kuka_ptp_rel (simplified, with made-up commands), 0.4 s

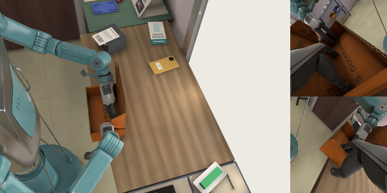R joints 24 31 -40 105 59 -67 -46, 386 -98 829, 8 0 -100, 10 100 1, 42, tips 14 22 123, 31 76 127, 4 82 126. L joints 31 21 -42 90 60 -68 -61, 430 56 814, 14 -3 -99, 5 100 -3, 96, tips 11 11 123, 21 -100 126, 4 -100 125. Torso joints 355. Base. Camera 330 -554 1883, 21 49 -84, 95 -29 6

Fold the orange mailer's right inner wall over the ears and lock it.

R: PTP_REL {A1 3.11, A2 1.77, A3 1.86, A4 6.59, A5 1.86, A6 -5.79, A7 6.09}
R: GRIP(45.8)
R: SET_thumb({thumb_x -0.9, thumb_y -1.1, thumb_z 0.5})
R: SET_index({index_x -6.7, index_y 5.6, index_z -1.5})
L: PTP_REL {A1 0.01, A2 -0.03, A3 -0.01, A4 -0.05, A5 -0.01, A6 0.01, A7 -0.01}
L: GRIP(93.5)
